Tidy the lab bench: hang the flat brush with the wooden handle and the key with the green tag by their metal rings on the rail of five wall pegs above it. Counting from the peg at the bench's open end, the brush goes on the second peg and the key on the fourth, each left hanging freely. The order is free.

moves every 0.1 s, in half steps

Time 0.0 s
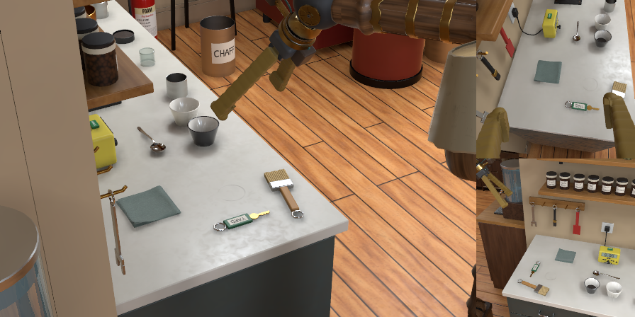C534 R503701600462581544574498567140

R500500500500500500497
R501506504
R505516512499502498486
R512534526499508496500
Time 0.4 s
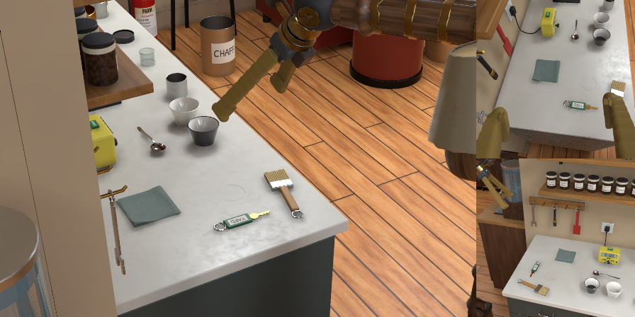C534 R503703601463582544575498566136

R518554544501514494473
R526572560508520494500
R533582572516524496474
R536586579521526499500
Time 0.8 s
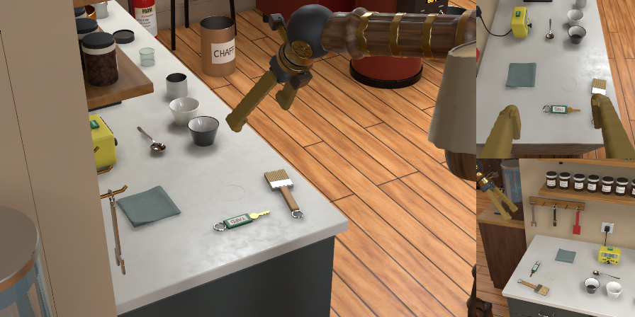C534 R509720615473579554584491554102

R537586583523526500477
R537584583522522501500
R537584583520520503477
R537586582517518504500
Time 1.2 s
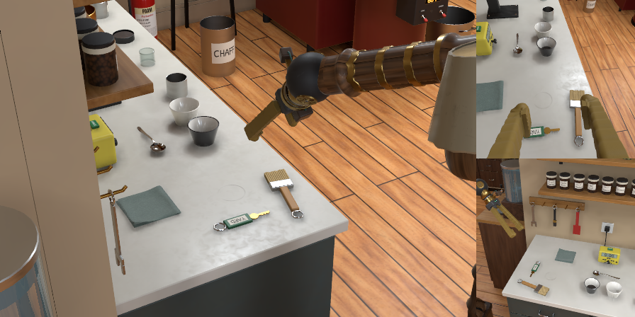C534 R518739634482571568591487538072

R536588579515516506480
R534592579510512509500
R532594576506510508486
R530596569502508509500
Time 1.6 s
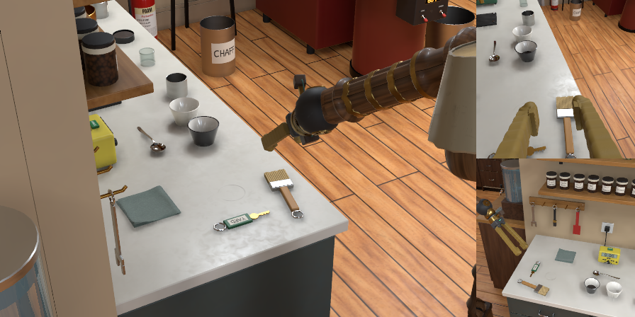C534 R525759651483566574595491530052

R525602566498508510500
R522606559494506509500
R518612552489504510500
R512606542488504507500
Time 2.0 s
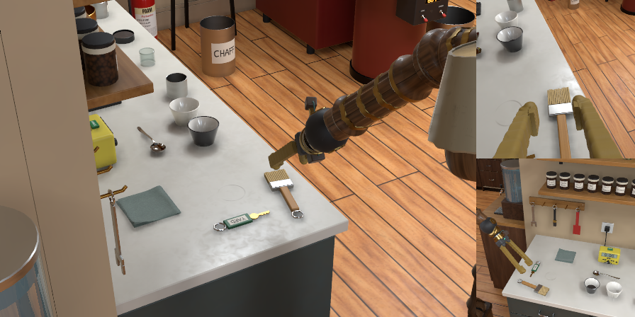C534 R529783663481569570596500527052

R509598529487504501500
R504574517490502498500
R499548510493500496500
R499524504
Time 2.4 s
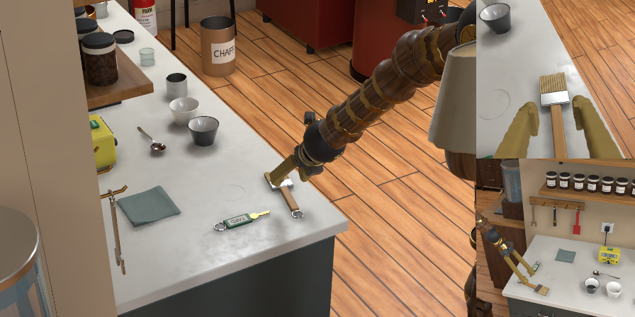C534 R530796667482574565597500526052

R500510500
hold
hold
hold
R500506502
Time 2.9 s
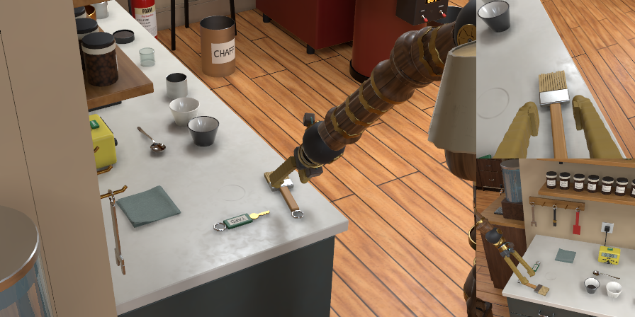C534 R530798667482574565597500526052

R497516505
R494530507
R494542509
R496542507
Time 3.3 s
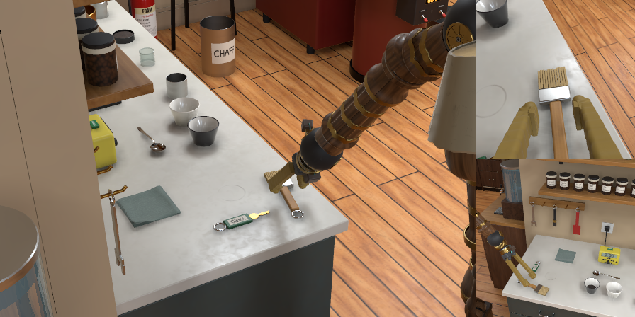C534 R529803668483574565597500526052

R497536505
R498528501
R500520500
R500510500
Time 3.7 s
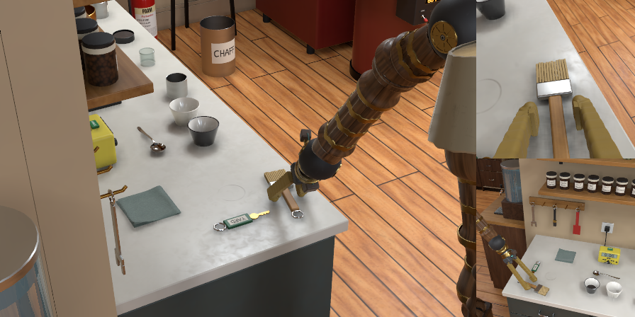C534 R528811669482574565597500526052

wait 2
R500500500500500500460
R500500500500500500460
R500500500500500500460
hold
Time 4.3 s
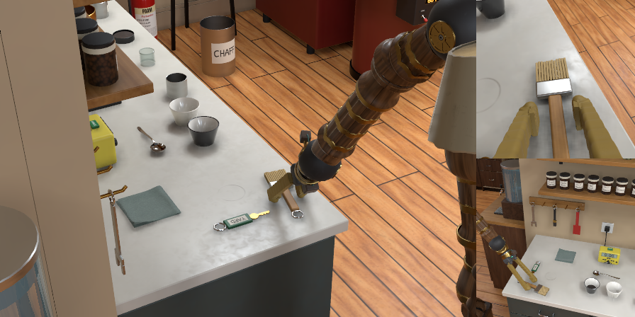C534 R528811669482574565597500526051

hold
R500500500500500500460
R500500500500500500462
hold
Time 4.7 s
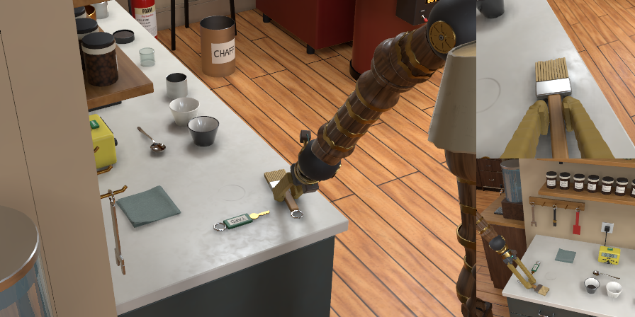C534 R528811669483574565597500526021

hold
hold
R500498500
R500488500
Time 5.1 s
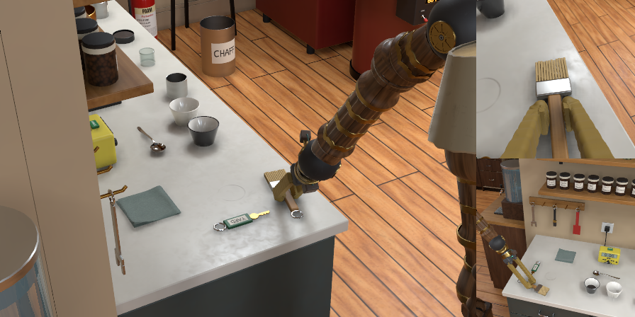C534 R528811669483574565597500526020

R500472500
R495448497502500507500
R486428490502502515500
R465414475494508532500
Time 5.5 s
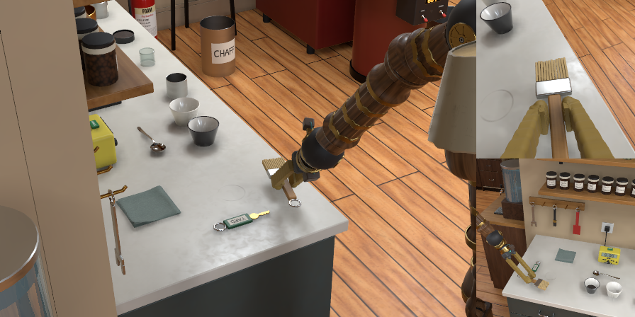C534 R526798667478572565597508524020

R448414460486516546500
R441428454478518548500
R441444454473516549500
R444452459472512545500
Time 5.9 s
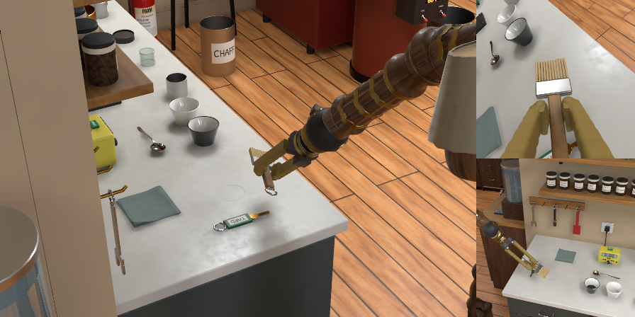C534 R514785657461572558590544506020

R460464471480508530500
R474478481485504517500
R479484484487504511500
R483488485487504511500
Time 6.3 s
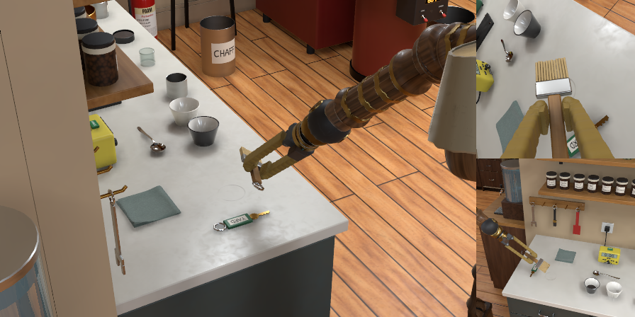C534 R508780653454571553583555498020

R483488485487504511500
R481486485489504512500
R481486485489504510500
R479486484489504512500
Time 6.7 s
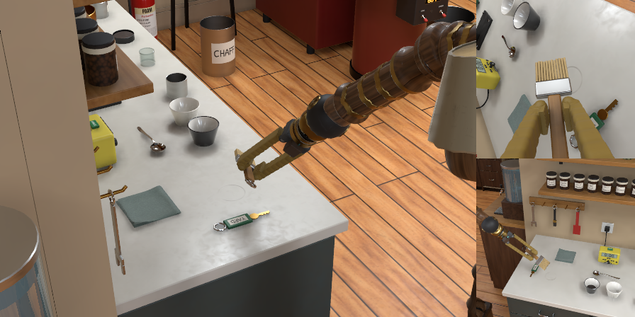C534 R504778650449572547578562489020

R477486484486504513500
R460478469476508521500
R441470454462512528500
R431466446453514530500
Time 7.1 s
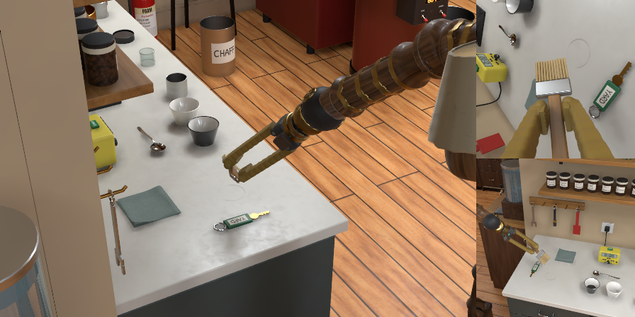C534 R496774644442572539567569473020

R424466440446514528500
R421466437442512527500
R415468435437512521500
R410470432432512518500
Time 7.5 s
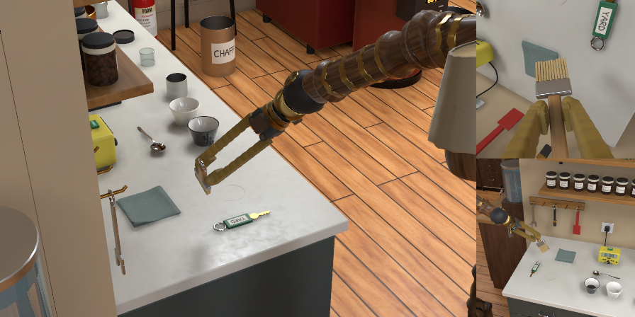C534 R478767630433572516550560438020

R407472429427512511500
R405474429427512504500
R405478429430506499500
R406480431437502495500
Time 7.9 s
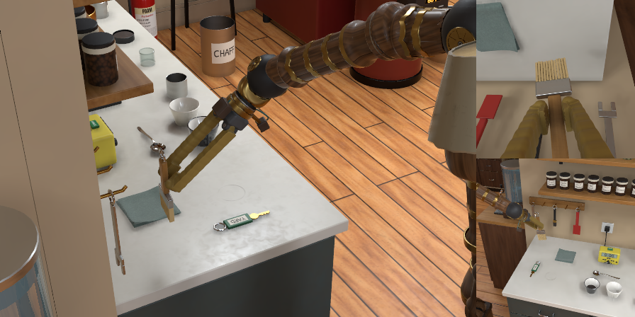C534 R458761615431571485541521411020

R414486441456496495500
R425492452475490500500
R447494466487490503500
R466496481495494503500
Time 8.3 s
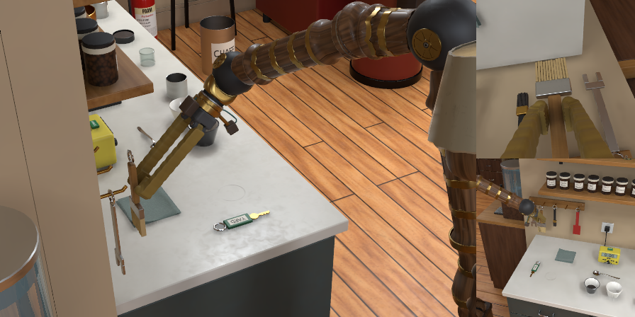C534 R441759604435568466546500411020

R484500492
hold
R500500500
hold
hold
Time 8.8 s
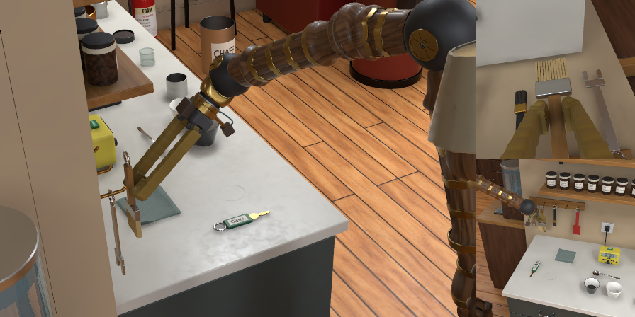C534 R440759603434567466546500411020

R494500492
R485502484
R477504478
R471504476
